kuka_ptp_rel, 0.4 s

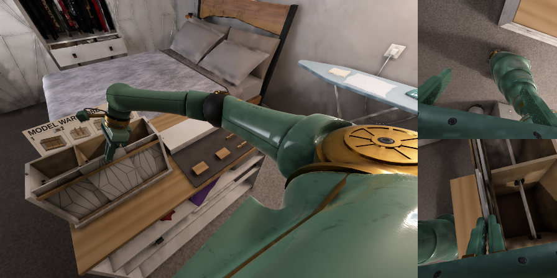R joints 73 19 -72 62 116 -81 -27, 574 -37 1048, 4 54 -84, 100 -7 0, 5. L joints 91 84 -84 142 131 -113 95, 280 320 1132, 0 0 -100, 0 -100 0, 110. Torso joints 443. Base. Head -43 46. Camera 94 -55 1481, 51 -47 -72, -68 -73 0

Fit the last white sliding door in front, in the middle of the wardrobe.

R: PTP_REL {A1 -1.18, A2 -0.15, A3 0.21, A4 -0.43, A5 -0.99, A6 1.23, A7 -1.37}
R: GRIP(0.4)
L: PTP_REL {A1 -0.01, A2 0.03, A3 0.00, A4 -0.01, A5 -0.02, A6 0.02, A7 -0.06}
